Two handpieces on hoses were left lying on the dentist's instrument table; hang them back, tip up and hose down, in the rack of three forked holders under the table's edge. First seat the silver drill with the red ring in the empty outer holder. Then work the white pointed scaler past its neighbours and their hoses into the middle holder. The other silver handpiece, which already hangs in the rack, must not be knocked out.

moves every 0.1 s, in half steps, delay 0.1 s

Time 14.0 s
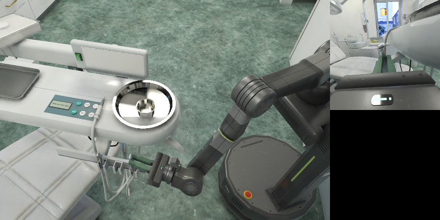C550 R476706366406490532533498594012e573640384

R505494509494500502500
R505492511492500502500
R505492511490500503500
R503496512492500502500
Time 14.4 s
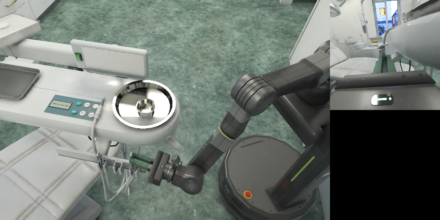C550 R477705368406490533533504594012e573638384

R503500510494500502500
R502504506498500501500
R502506501
R502508499504500499500
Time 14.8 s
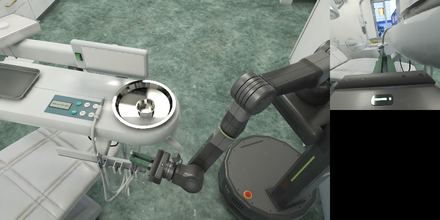C550 R477707368406490533533505594012e573639385

R502506499
hold
hold
hold
R502502499502500499500
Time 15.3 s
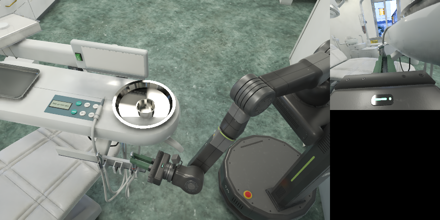C550 R477708368406490533533504594012e573640385

R502506499504500499500
R501510498506500498500
R499514496508500498500
R501518496508500498500
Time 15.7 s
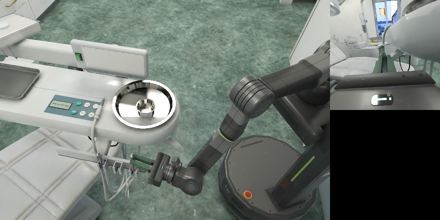C550 R477710367406490533533499594012e573643384

R501522498506500498500
R500522500
R501518502
R501514504
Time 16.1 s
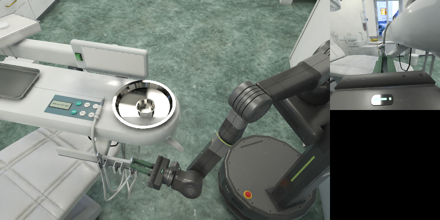C550 R477715366406490532533497594012e573648384

R501508504
R501502502
hold
hold
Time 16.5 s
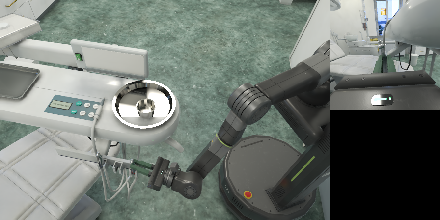C550 R477716366406490532533497594012e573649384

hold
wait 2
R503500503
R506500507
R509500510500498500500
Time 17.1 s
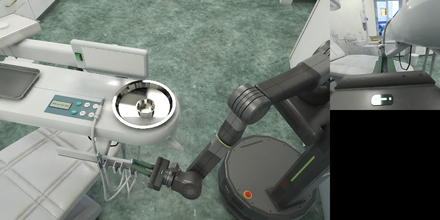C550 R477716367406490532533497594012e573649384

R512498513500496500500
R515498516
R518498518500496500500
R520498517500496500500
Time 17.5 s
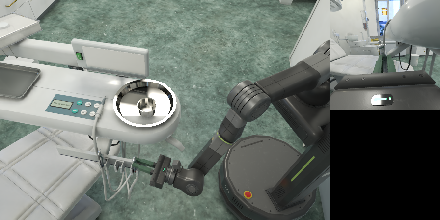C550 R479716369405489530531497595012e572646386

R520498517499496498500
R517498516499496498500
R517498514500496500500
R514498511500496500500
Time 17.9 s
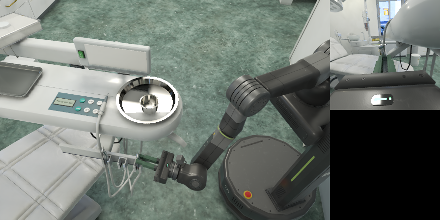C550 R482716373404489527528497596012e571643388

R510498507
hold
R506498500
hold
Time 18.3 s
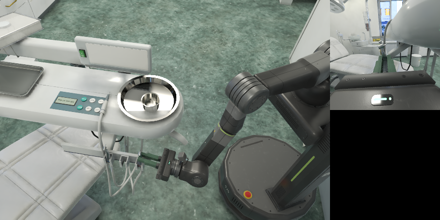C550 R483716374404489526526497596012e570642389

hold
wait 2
R507498502
R508498506
R510498512
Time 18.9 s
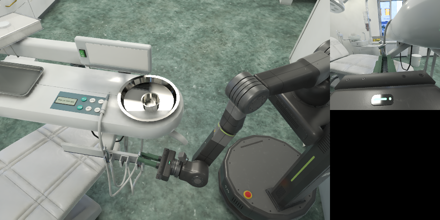C550 R483716374404489526526497596012e570642389

R511498516
R512498521
R513498523
R514498525
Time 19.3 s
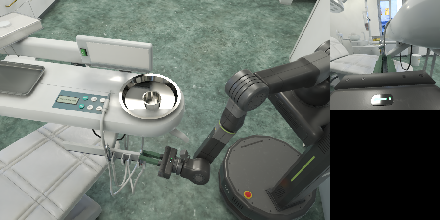C550 R485716377404490526526497596012e570640391

R513498523
R513498523
R512498521
R511498518
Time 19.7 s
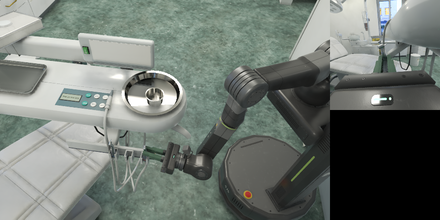C550 R488716382404490526526497596012e569638393

R508498512
hold
hold
hold
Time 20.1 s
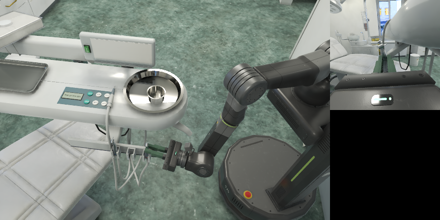C550 R489716384404490526526497596012e569637393

hold
hold
hold
hold
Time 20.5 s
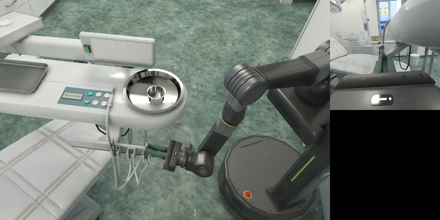C550 R489716384404490526526497596012e569637393

hold
hold
hold
hold
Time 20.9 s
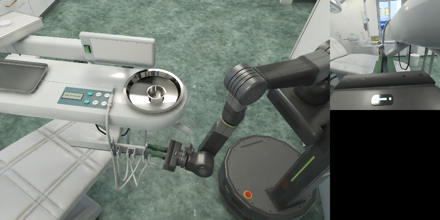C550 R489716384404490526526497596012e569637393

hold
hold
hold
hold
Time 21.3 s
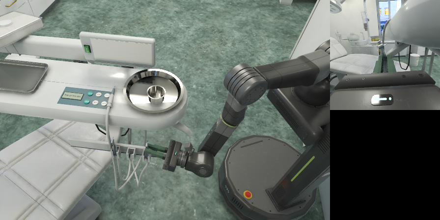C550 R489716384404490526526497596012e569637393

hold
hold
hold
R501498502500500500518
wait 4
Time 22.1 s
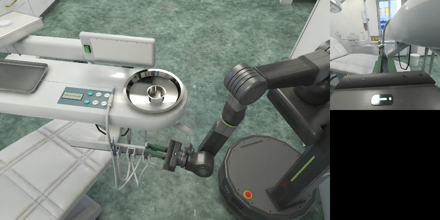C550 R489716384404490526526497596030e569637393

hold
R503498503
R509498502
R516494497
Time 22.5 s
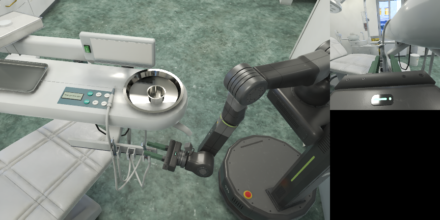C550 R489716384404490526526497596030e569637393

R526492495
R531490493
R529490494
R522492496
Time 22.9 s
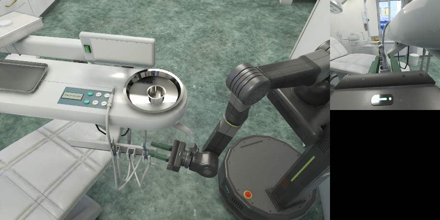C550 R495714382404490526526497596030e571634390

R513494500
hold
hold
hold
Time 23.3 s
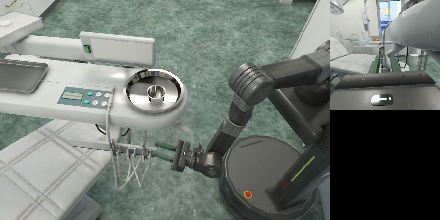C550 R497714382404490526526497596030e571633390

R501498502500500500496
R500492500498500499500
R499484498493502498500
R496470495488506495500
R494456493483508492500
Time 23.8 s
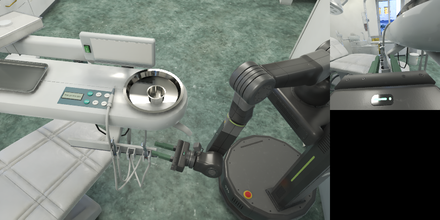C550 R496711381404493528528501596026e573629389

R493442492478510490500
R491432490474512489500
R488426493471514487500
R485426498469514486500
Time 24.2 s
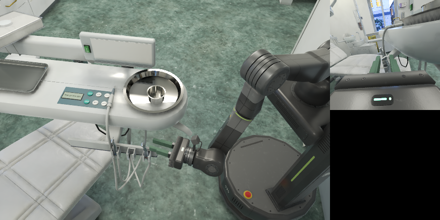C550 R494699379406504535535513593026e579613387

R483426507469514486500
R482428511469514486500
R479430514471516486500
R478434519471516486500
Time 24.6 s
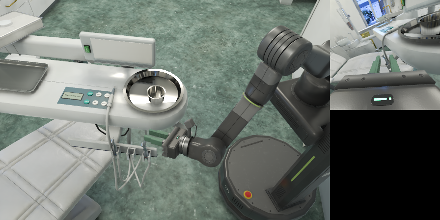C550 R490683380412523542547530583026e586596390

R476442526469514486500
R476450532469514486500
R474460539469514486500
R474472545471514486500
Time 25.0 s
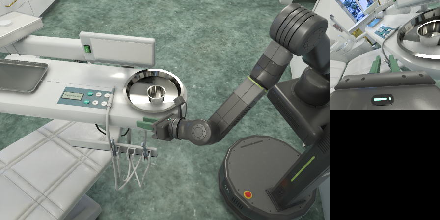C550 R484671387421544543561543567026e590587396

R473478550471514486500
R471482552469514486500
R472484554469514488500
R472488554471514487500
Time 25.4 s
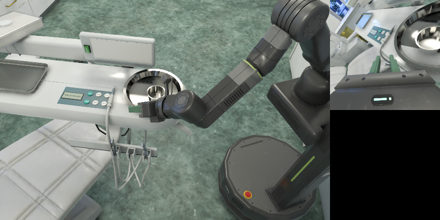C550 R478667396430559540570549552026e590583403

R471490552471514486500
R471492550469516486500
R472500546469516486500
R471508542471514486500
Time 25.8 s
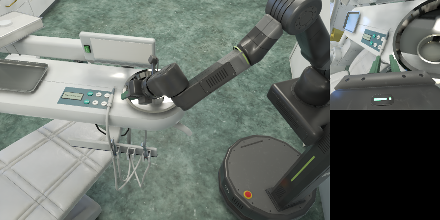C550 R471666408442576530581551529026e586584409

R470514540471514486500
R470518540469514486500
R471522536469514486500
R472524531471514487500
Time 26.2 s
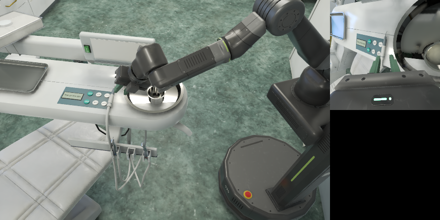C550 R464670416453587517588546510026e579591415

R476526524476512488500
R482524518479510492500
R488518510484506494500
R493514506490504495500
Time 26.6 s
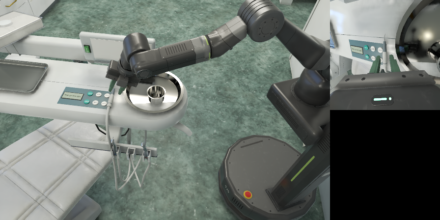C550 R459675420460591507591541497026e573599420

R499508502495502497500
R500502500
hold
hold
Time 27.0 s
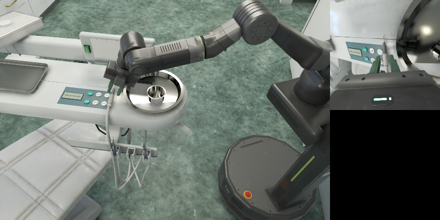C550 R459676420461592504592539494026e571601420

R501504502500502500500
R498510501
R494518502
R492522502
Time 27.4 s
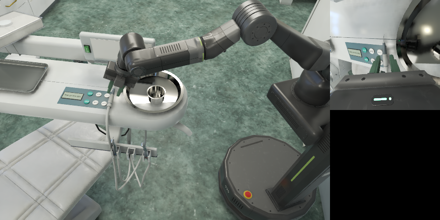C550 R458678420461592505592539494026e570603420

R492520502
R494514502
R498508501
R501504502
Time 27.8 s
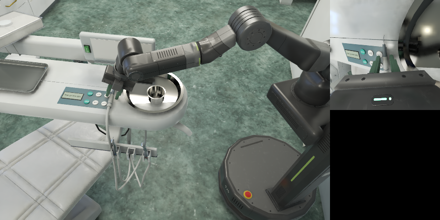C550 R456682420461592505592539494026e569606420

R501502502500502500474
hold
R501502502500500500500
hold
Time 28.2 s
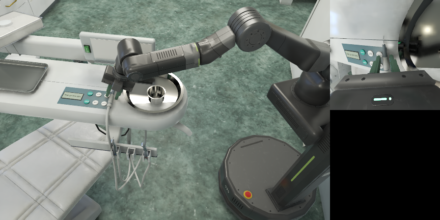C550 R456682420462592505592539493016e569607420

R502502501
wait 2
R502496499
R503490497
R504478493502500501500
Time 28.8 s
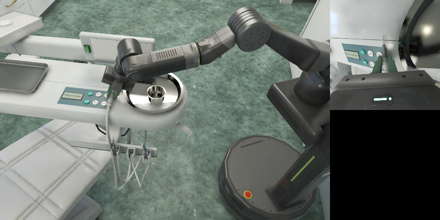C550 R456682420462592505592538493016e569606420

R504466486503500503500
R505462476509502508500
R506462465515502510500
R507464452523502514500
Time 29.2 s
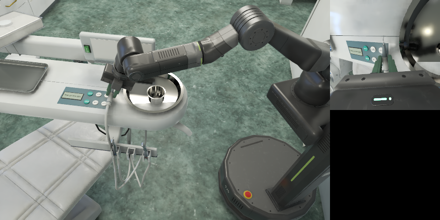C550 R456676416458590510590542494016e572603415

R505468446528502517500
R507476444528500519500
R508486448528498519500
R506492450530494518500
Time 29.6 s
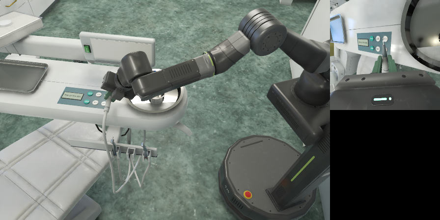C550 R458670403447579530584554505016e576601405

R506498450530492516500
R506502450530492516500
R509502452530490516500
R509502452532490516500
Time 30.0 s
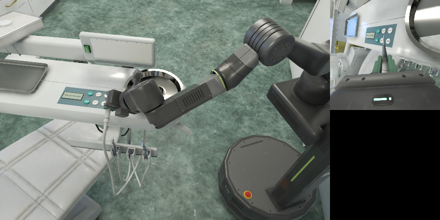C550 R458670393437566542577560521016e578604397

R509500454531492514500
R511500459530492510500
R513502467531494506500
R517502474534498501500
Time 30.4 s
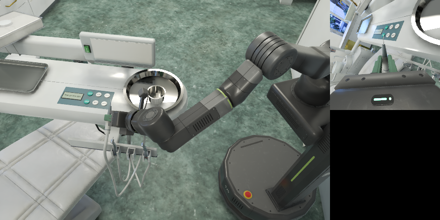C550 R460671383429549551570559540016e579611389

R520502477534500496500
R521500479534500496500
R522502483536502496500
R521502486536502494500
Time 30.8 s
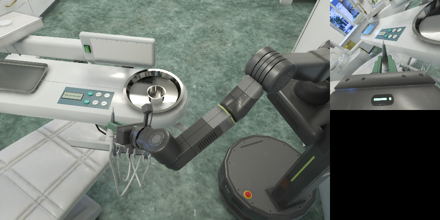C550 R465672377431534563572542555016e579619383

R519500488534504494500
R519496494534506494500
R518496499534506494500
R518494505534508494500
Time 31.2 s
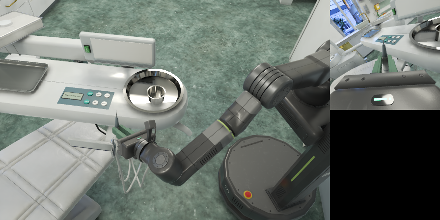C550 R468672375434522572575526561016e579629379

R517494510534510494500
R515494510532510495500
R515494508528508496500
R512494507522506498500
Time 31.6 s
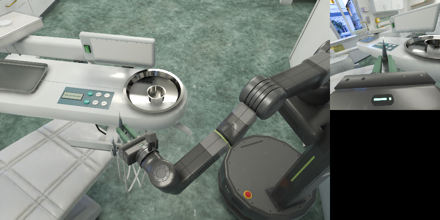C550 R471671376440507580580507560016e578639378

R510496505516504497500
R506498505
R503496503504502499500
hold
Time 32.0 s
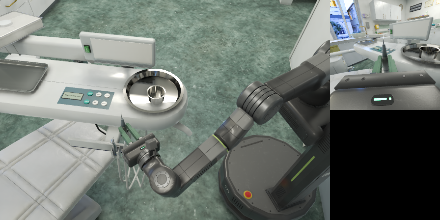C550 R473671376442500582582500558016e577642378

hold
hold
hold
R502498506
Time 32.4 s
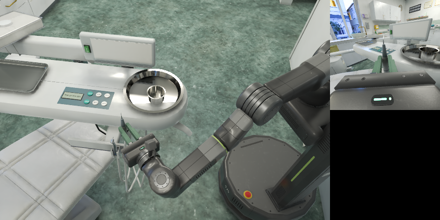C550 R473671376442500582582500558016e577642378

hold
hold
hold
hold
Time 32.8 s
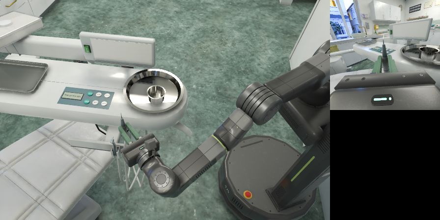C550 R473671376442500582582500558016e577642378

hold
hold
hold
hold
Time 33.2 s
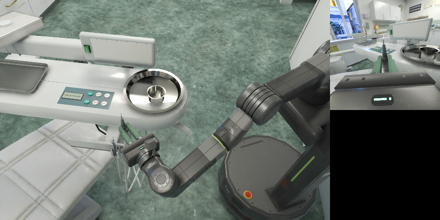C550 R473671376442500582582500558016e577642378

hold
hold
R503500503
R503506503e501514502
R503520503e501528502
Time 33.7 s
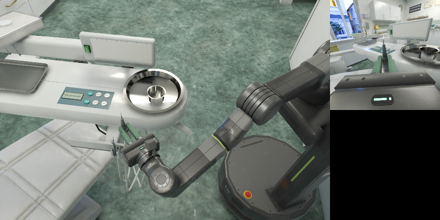C550 R473671376442500582582500558016e577643378

R501532504e501542502
R501542504501500502500e500552500
R501540504e500550500
R503528503e500536500
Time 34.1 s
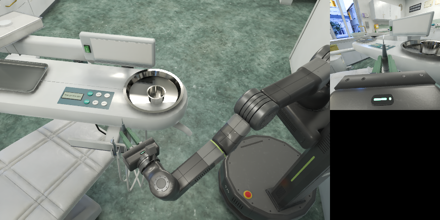C550 R473680376442500582582500558016e577651378

R503518503e501526502
R503512503e502522501
R503524503e501534502
R501534504e501546502
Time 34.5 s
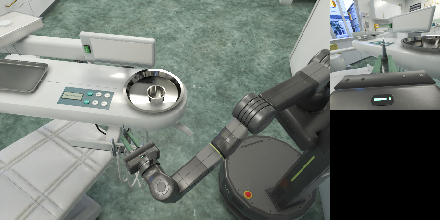C550 R473685376442500582582500558016e577656378

R501534502
hold
R503500503e502508501
R503512503e501520502
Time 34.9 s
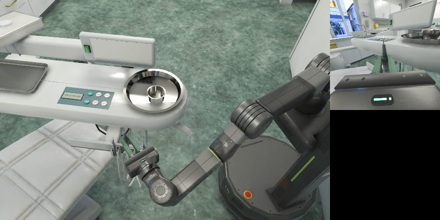C550 R473690376442500582582500558016e577660378

hold
R503504503e502512501
R503518503e502526501
R503522503e501530502
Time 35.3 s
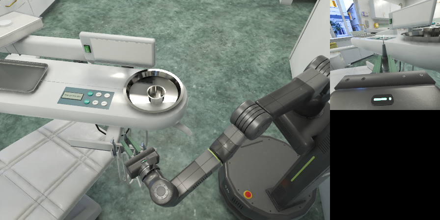C550 R473693376442500582582500558016e577664378

R503518503e501526502
R503522503e501534502
R501538504e500548500
R501526504e500534500
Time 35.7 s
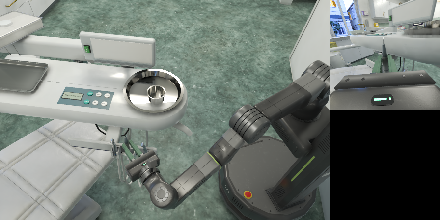C550 R473700376442500582582500558016e577670378

R503510503e501520502
R503520503e502530501
R502532501
hold
